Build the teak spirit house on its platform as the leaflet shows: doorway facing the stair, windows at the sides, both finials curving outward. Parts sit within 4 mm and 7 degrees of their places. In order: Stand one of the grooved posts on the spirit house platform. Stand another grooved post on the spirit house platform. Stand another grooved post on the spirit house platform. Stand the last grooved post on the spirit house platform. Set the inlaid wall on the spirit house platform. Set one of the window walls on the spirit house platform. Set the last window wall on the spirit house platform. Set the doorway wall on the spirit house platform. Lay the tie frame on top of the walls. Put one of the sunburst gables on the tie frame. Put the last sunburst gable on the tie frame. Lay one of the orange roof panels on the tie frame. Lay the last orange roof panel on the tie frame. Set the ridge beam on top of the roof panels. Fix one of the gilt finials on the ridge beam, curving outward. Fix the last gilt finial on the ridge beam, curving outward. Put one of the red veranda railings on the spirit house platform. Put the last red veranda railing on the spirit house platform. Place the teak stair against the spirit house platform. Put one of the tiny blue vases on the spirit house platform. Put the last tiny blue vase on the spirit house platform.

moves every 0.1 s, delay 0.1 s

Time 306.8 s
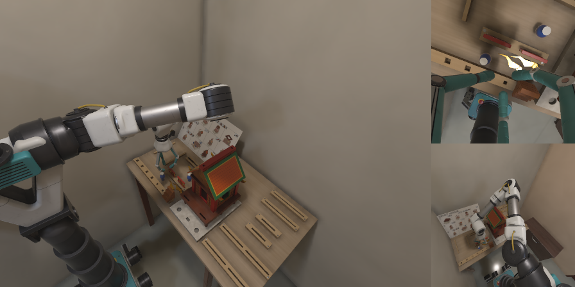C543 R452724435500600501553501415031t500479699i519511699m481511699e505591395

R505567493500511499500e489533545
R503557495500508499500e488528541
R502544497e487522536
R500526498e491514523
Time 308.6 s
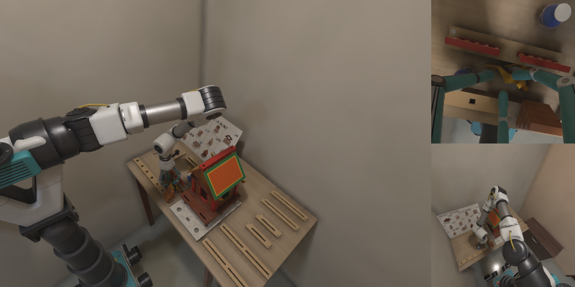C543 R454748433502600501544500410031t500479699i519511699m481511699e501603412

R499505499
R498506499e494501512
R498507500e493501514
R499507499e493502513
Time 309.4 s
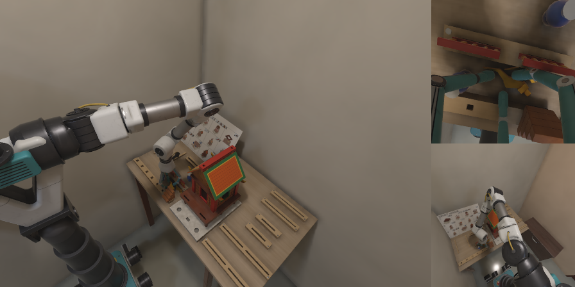C543 R454753433502600501544500410031t500479699i519511699m481511699e497604419

hold
hold
R499499499m498500501
R499499498
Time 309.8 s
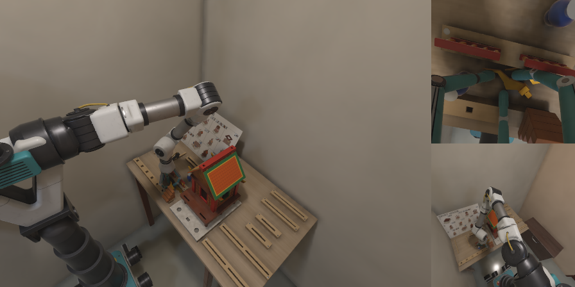C543 R454754433502600501544500410030t500479699i519511699m483511699e497604420

Rt500499500m497500501
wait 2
Rm496501501
Rt500502500i499499500m500499501
Rt500505500i496498500m503498500
hold
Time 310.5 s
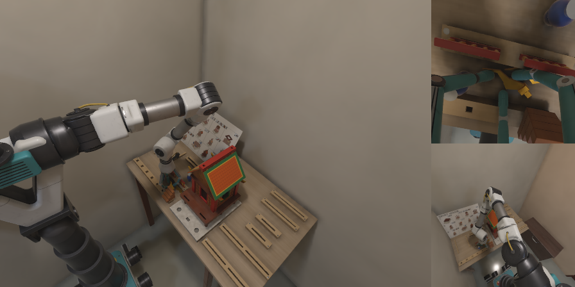C543 R454753433502600501544500410029t500479699i518511699m483510699e497604420

Rt500505500i496498500m504497500
Rt500505500i496498500m504498500
Rt500505500i496498500m504498500
Rt500505500i501500500m499500500
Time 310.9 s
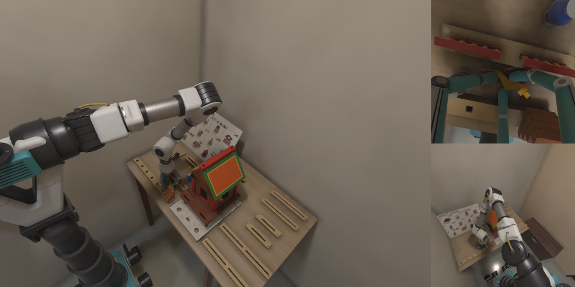C543 R454753433502600501544500410019t500486699i515509700m486508700e497604420

Rt500505500i501500500
Rt500501499i498499499m502499499
Rt500503498i492495497m507496498
Rt500506497i486492496m513493496
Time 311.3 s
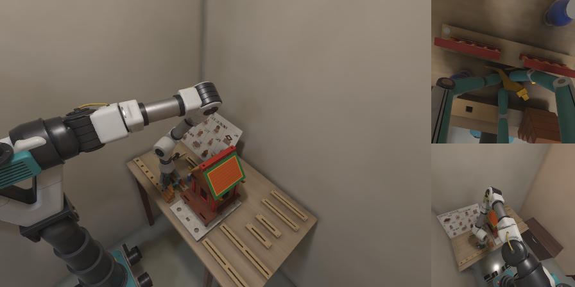C543 R454754433502600501544500410015t500490699i514508699m486507699e497604420

R499494499t500507498
R499488499
R499484498t500504499i488495496m511498497
R499484498
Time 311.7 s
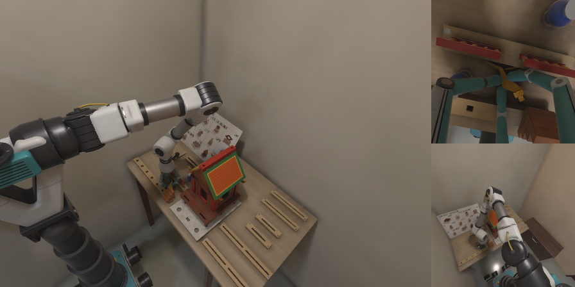C543 R454751433502600501544500410011t500493698i513506700m488504699e498602418

R499488498
hold
hold
Ri487495495m512499496
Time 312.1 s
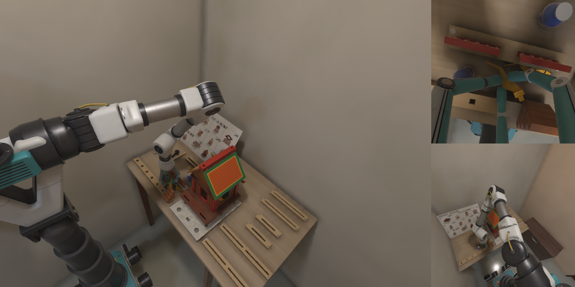C543 R454748433502600501544500410011t500493698i513506700m488504699e499601415

hold
Ri488495496
R499495499m512499497
R499486499
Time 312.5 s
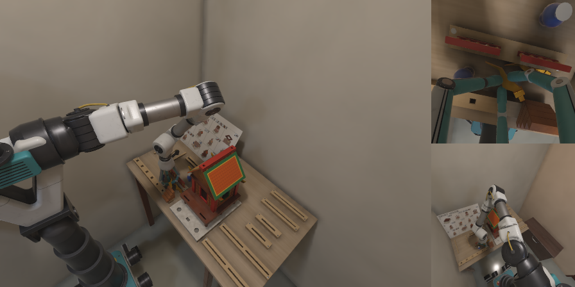C543 R454748433502600501544500410011t500493698i513506699m488505699e499601415

R499477499t500503499
R499471499
R501466499499502500500i487496495
R504458500497505498500e510479470
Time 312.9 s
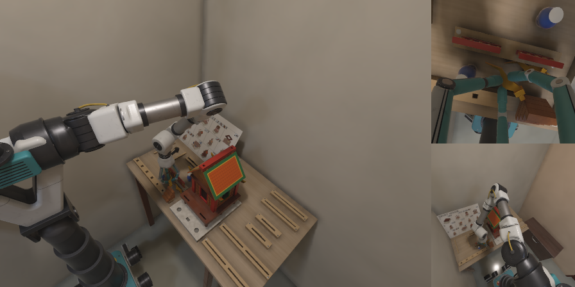C543 R454741433502600501544500410011t500493698i514506700m488505699e501596409

R510450501495509496500e509476467
R515443502492513494500e508477466
R521439502490517492500
R523437503488520491500t500502499
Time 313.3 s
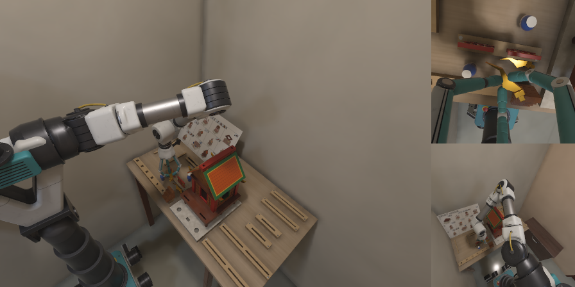C543 R458724433506600495534493406011t500493698i513507699m488505699e504588397

R525436503488521489500m513499496
R526437503488522487500e499482489
R526437502489522485500t500502500e497485495
R526437501490523484500m512499496e496485498
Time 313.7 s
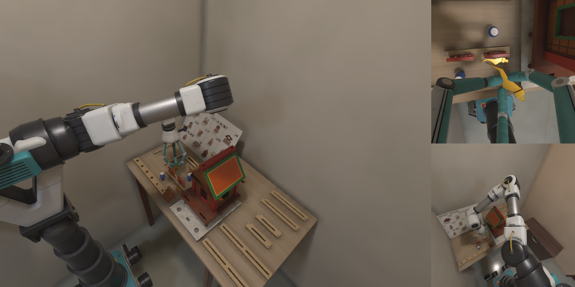C543 R468703433515597479509477403011t500493697i514507699m488506699e503581392

R525437501492522483500e494483501
R525437501493522481500e493482504
R524437500494522479500e492482506
R524436500495521478500e490480508
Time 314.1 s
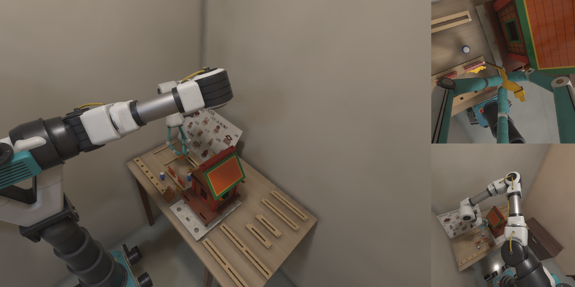C543 R477682432525590465479470407011t500493698i514507699m488506699e501574391

R524437499496521476500e483468512
R526439498497522473500e475457516
R528445498498523470500e468451522
R531454499499523468500t500501499e461451529
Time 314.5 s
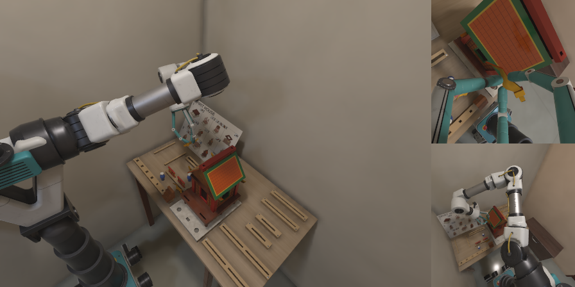C543 R487661431538579452449475418011t500493698i514507699m488506699e494561394

R533465499500523466500e463463535
R535475499501522464500e464474541
R536485499501520463500i486496496e466485546
R537493499502518463500t500501500e465493552
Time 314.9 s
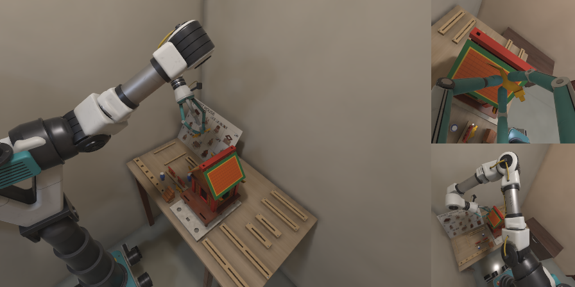C543 R499648429551561439424500435011t500493698i514506699m488506699e482549406

R537499499503516462500e466502555
R537504499504514462500e468512557
R538507498504512461500e471522558
R538509498504510461500e479534555
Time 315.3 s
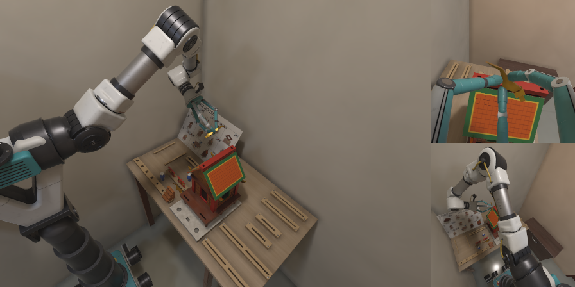C543 R512647428560537429420535451011t500492698i513507699m488506699e472551424

R539511498505508460500e480540553
R538512497505506460500e487548547
R535513496505503464500
R527514496504501472500i486497495
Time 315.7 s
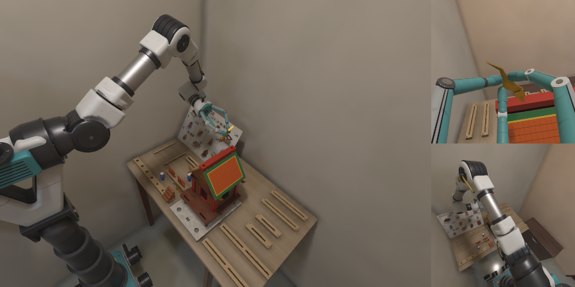C543 R525649428564511424441570460011t500492698i513507699m488506699e467564441

R518513496503500482500e502536518
hold
hold
hold
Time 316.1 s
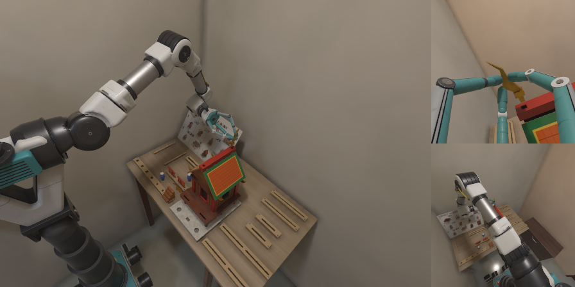C543 R531652427564499423456581462011t500493698i513507699m488506699e467572445

hold
hold
R500499498
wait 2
R501499498
hold
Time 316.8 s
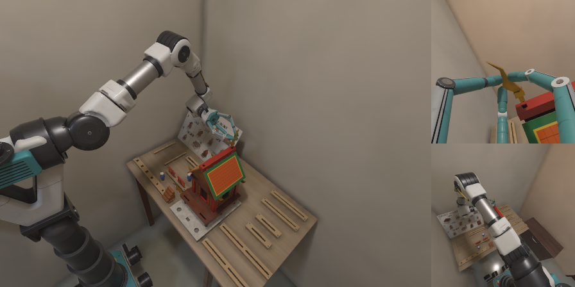C543 R531652427565499424456581462011t500493698i513507699m488506699e467572445

hold
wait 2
R499500498500500499500
R499503498499499499500
R499505499
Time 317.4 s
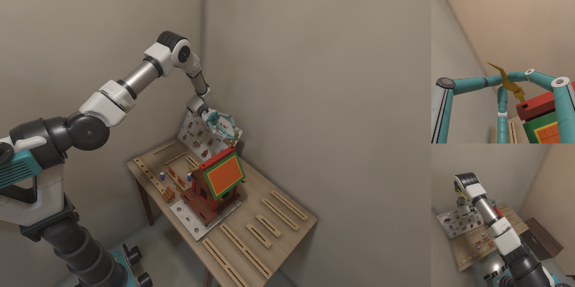C543 R532653427565499424457582462011t500493698i513507699m488506699e467573445

R499505499499498499500
R499505498499499499500
R499505498499499499500
R499505498
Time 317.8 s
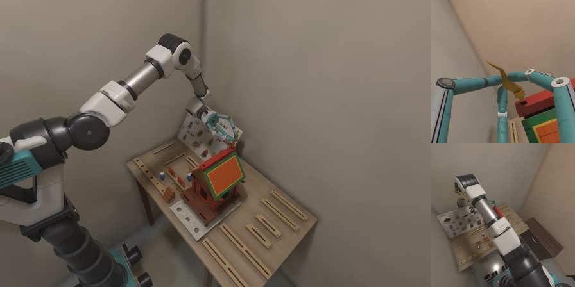C543 R531655427566497425458581460011t500493698i513507699m488506699e468575446

R500505498
R500505498
R500505498
R500505498
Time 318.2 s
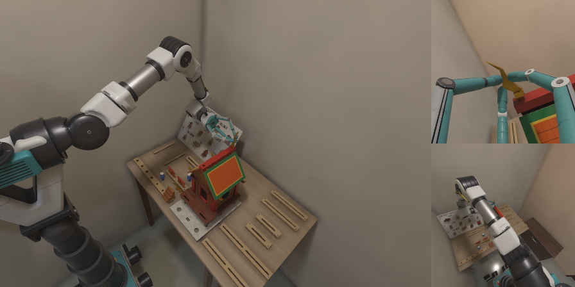C543 R531657427566496425459581459011t500493698i513507699m488506699e469577446

R499505498
R499503498
hold
Rt500501500i485497495m513499496
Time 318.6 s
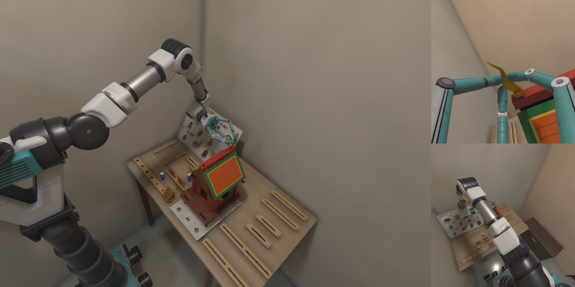C543 R531658427566496425459581459011t500492698i514506699m488505699e469579446

hold
hold
Rt500501500i492498498m507499498
Rt500501500i499500500m501500500
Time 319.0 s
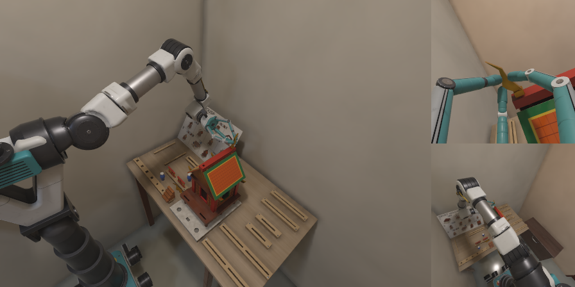C543 R531659427566496425459581459011t500492698i514506699m488505699e469579446

Rt500499500i501501500m499501500
Rt500498500i501501500m499501500
Rt500497500i501502500m498502500
Rt500497500i501502500m497502500
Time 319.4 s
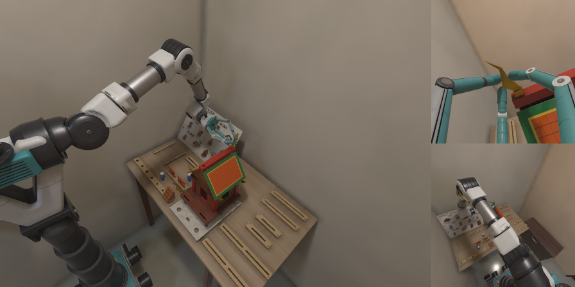C543 R531659427566496425458581459016t500490699i516507700m487506699e469579446

Ri502502500
Rt500495500i501501499m499501500
Ri499500499
Rt500496501i498500500
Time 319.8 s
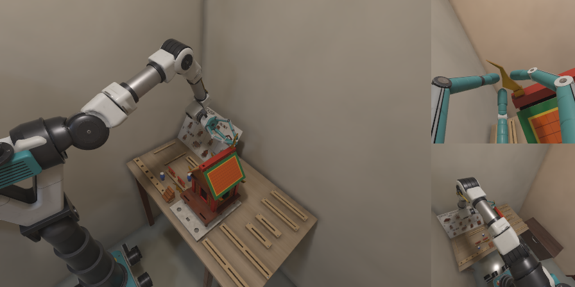C543 R531659427566496425459581459022t500485699i517509699m484508699e469579446

R498499501t500498501m500501501
R492499507e494507507
R488499511t500499500m500501500e487508512
R485499514e481507515
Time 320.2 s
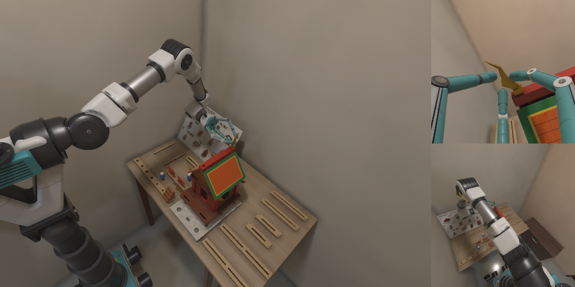C543 R530659429566496425459581459023t500483700i515509700m484509700e467579448

R487499511e484508513
R492499507
hold
R499499499
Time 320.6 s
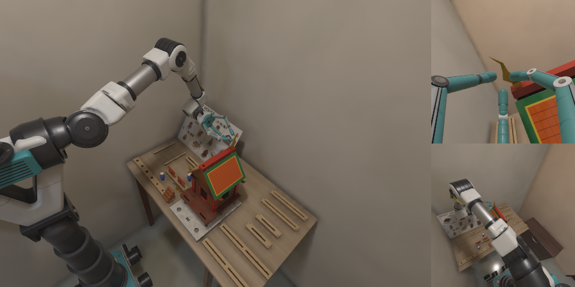C543 R526659433566496425459581459023t500482699i515509700m484509699e463580451

hold
hold
R496496501500500503500t500495500i505503500m496503500
R491494504499500508500t500489500i509505500m491505500
R484498509498500514500t500485500i513508500m486508500
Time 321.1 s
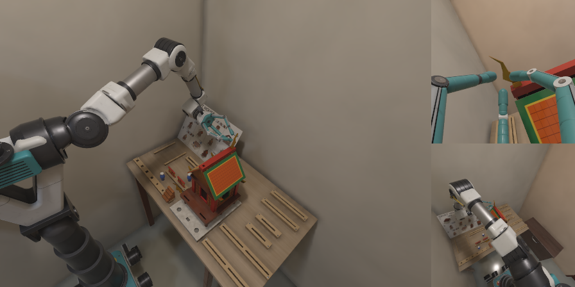C543 R526659433566497425457581459028t500479700i518510700m483510699e462578451

R477504512498500520500t500483500i515509500m485509500
R473512516497499524500t500483500i516509500m484509500
R471516518497498526500t500483500i516509500m485509500
R470520518496497527500t500483500i516509500m484509500
